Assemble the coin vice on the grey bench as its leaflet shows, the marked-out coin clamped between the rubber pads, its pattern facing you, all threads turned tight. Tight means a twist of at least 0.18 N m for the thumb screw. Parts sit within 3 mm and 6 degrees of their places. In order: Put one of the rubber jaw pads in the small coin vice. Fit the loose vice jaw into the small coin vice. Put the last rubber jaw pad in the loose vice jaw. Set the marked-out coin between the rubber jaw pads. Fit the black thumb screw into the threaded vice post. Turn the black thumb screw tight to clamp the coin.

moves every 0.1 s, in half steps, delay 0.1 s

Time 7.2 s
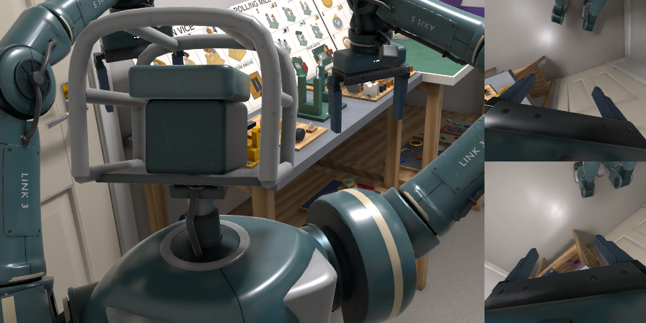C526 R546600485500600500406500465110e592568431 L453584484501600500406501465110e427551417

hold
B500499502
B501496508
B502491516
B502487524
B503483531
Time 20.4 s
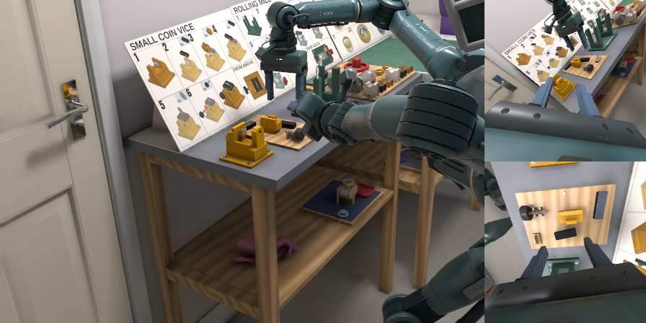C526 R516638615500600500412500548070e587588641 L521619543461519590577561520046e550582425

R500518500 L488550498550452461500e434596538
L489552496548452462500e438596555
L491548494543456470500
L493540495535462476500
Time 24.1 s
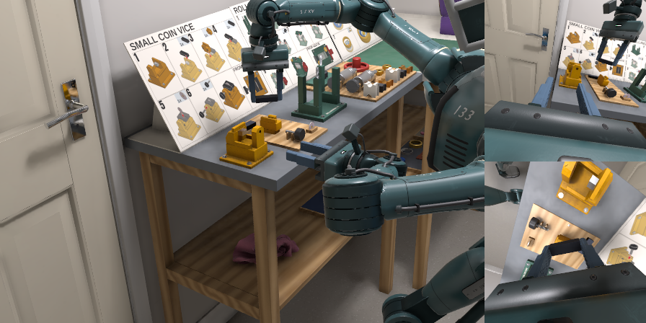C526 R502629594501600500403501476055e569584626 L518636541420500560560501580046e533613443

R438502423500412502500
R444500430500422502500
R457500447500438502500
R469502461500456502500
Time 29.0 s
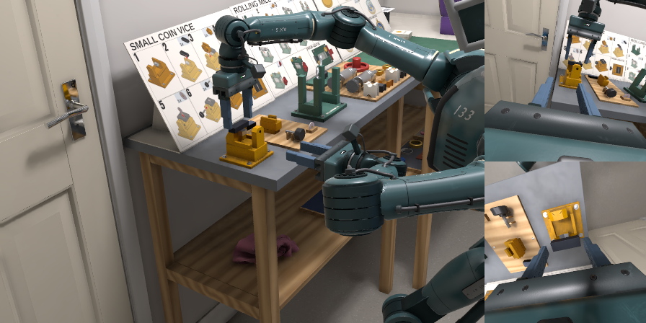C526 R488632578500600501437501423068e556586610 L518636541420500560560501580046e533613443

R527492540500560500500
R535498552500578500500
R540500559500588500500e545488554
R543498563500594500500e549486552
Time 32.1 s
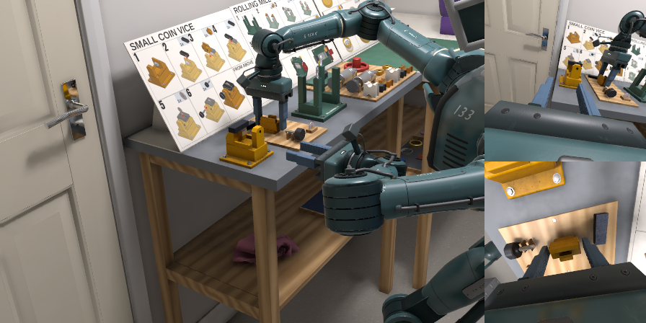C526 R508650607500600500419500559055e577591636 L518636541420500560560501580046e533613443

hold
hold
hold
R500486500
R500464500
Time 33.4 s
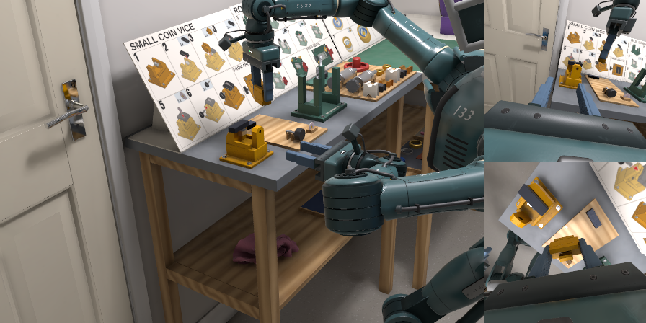C526 R502625591501600501476500597052e570577621 L518636541420500560560501580046e533613443

R472500423500600500500e469478439
R473500428500594500500e471484439
R477500440502580500500
R483500454500562500500
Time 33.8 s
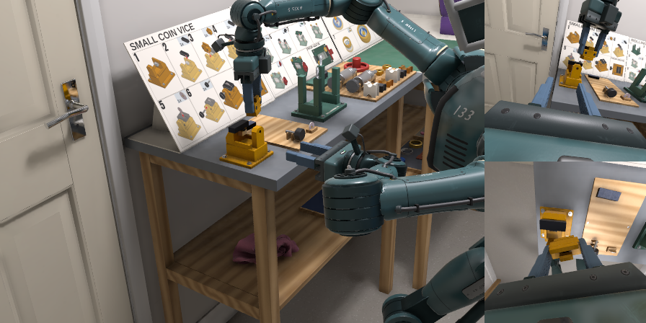C526 R496625576501600501543499590052e564573608 L518636541420500560560501580046e533613443

R490506469500542502500
R494514487500520502500
R498514498
hold
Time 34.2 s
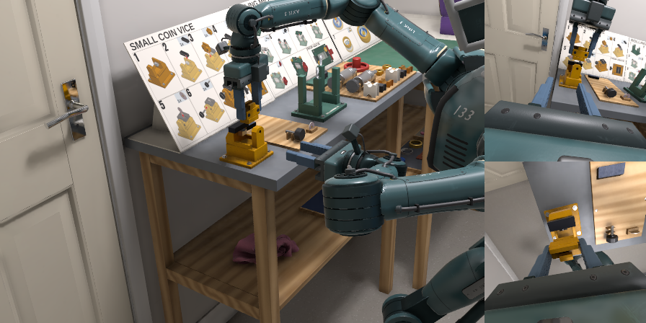C526 R494628572500600501560499580052e562573605 L518636541420500560560501580046e533613443

hold
hold
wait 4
R500506500
R500514500500502500500
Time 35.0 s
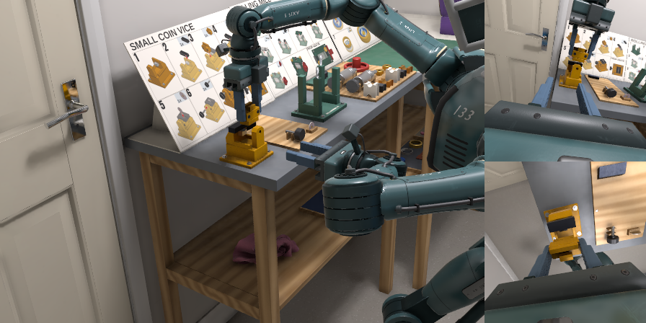C526 R494628572500600501559500580052e562573605 L518636541420500560560501580046e533613443

R500528500
R500538500
R500540500
R500534500e491522515
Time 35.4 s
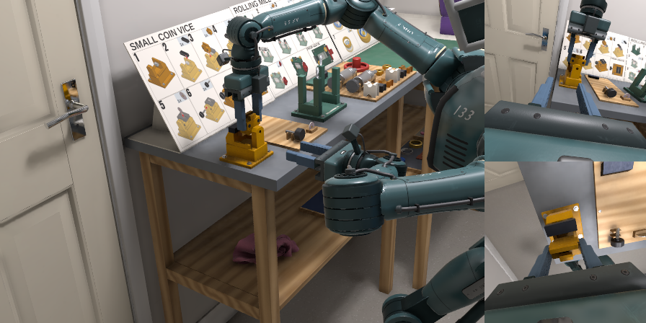C526 R494635572500600501560499580052e561576607 L518636541420500560560501580046e533613443

R502528500e491520513
R500522502e495514507
R500518500
R500514500
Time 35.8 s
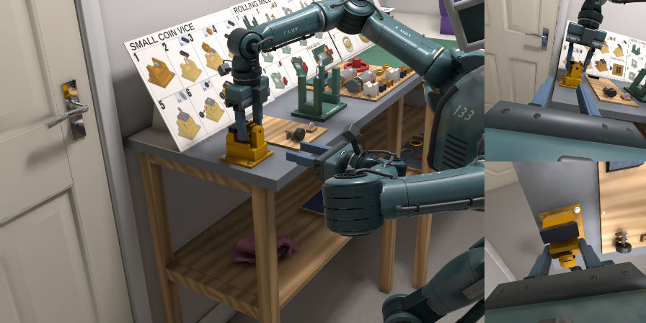C526 R495641572500600501560499580052e560579609 L518636541420500560560501580046e533613443

R500508500
hold
hold
R500502500500500500518
hold
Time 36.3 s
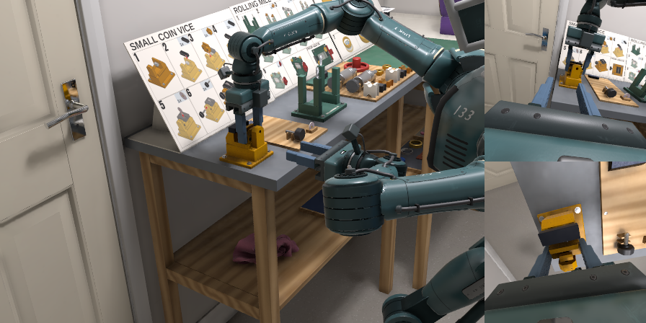C526 R494642572500600501560500580052e560579609 L518636541420500560560501580046e533613443

hold
hold
hold
hold
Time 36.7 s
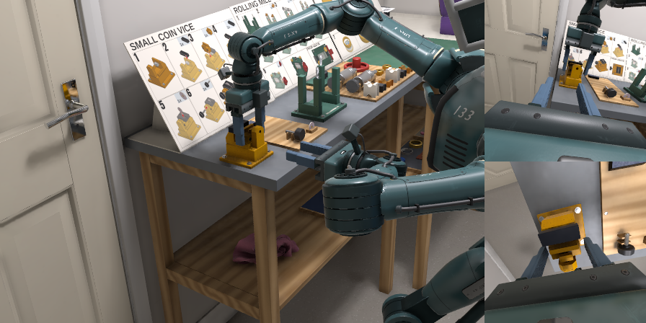C526 R494642572500600501560499580070e560579609 L518636541420500560560501580046e533613443

R500488500
R500468500
R500452500500498500500
R500444500
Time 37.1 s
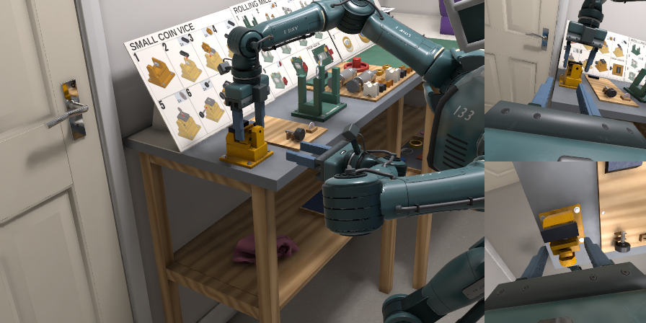C526 R494636572500600501560499580070e560578608 L518636541420500560560501580046e533613443

R501452504500490500500
R500474510500478500500
R499494518500464500500
R497502524500452498500
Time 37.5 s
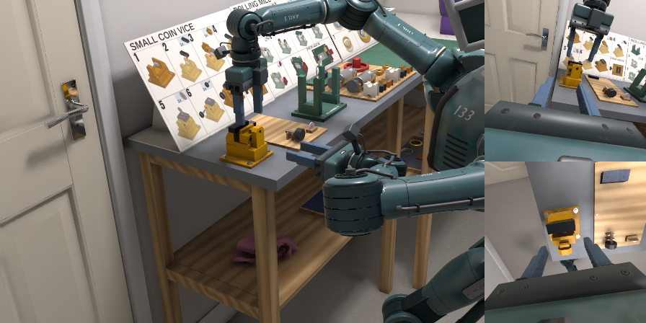C526 R494629574500600501546499589070e561577609 L518636541420500560560501580046e533613443

R499500528500440500500
R497500534500430500500
R498500540500420500500e504510521
R496500542500412500500e506512522
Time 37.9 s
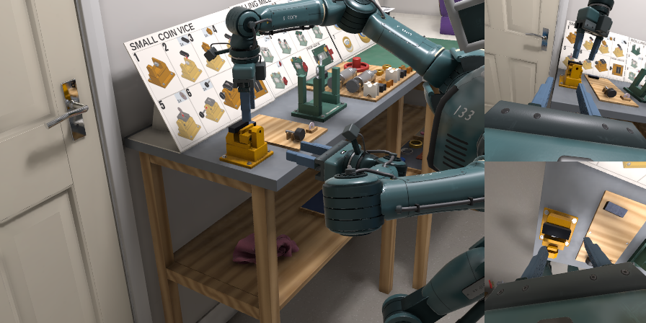C526 R494630581501600501497499600070e562580613 L518636541420500560560501580046e533613443

R497500544500406500500e506514522
R497502546500402500500
R497500548500400500500
R496500550500396500500
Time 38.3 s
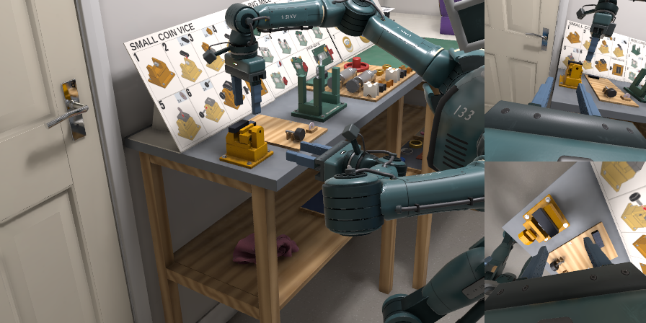C526 R493630591500600501432500573070e563583618 L518636541420500560560501580046e533613443

R497500548500396500500
R497500548500398500500
R497498546500402500500
R497500544500406500500e506506511
